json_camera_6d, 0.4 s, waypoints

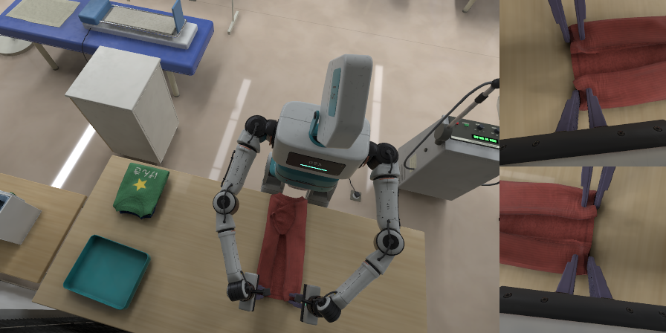R 46 526 1194, 33 40 85, -18 92 -36, 21. L 178 549 1186, -34 28 90, 19 -92 36, 16. Base. Camera 2100, 2 -46 -89
{"right": {"position": [0.046, 0.526, 1.194], "rotation": [0.924, 0.036, -0.380, -0.183, 0.915, -0.359], "gripper": 0.021}, "left": {"position": [0.178, 0.549, 1.186], "rotation": [-0.923, -0.287, -0.256, 0.186, -0.916, 0.355], "gripper": 0.016}, "base": [0.000, 0.000, 0.000]}

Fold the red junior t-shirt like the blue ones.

{"right": {"position": [0.046, 0.521, 1.199], "rotation": [0.926, 0.027, -0.377, -0.176, 0.914, -0.366], "gripper": 0.005}, "left": {"position": [0.180, 0.545, 1.189], "rotation": [-0.923, -0.289, -0.255, 0.185, -0.913, 0.364], "gripper": 0.002}, "base": [0.000, 0.000, 0.000]}
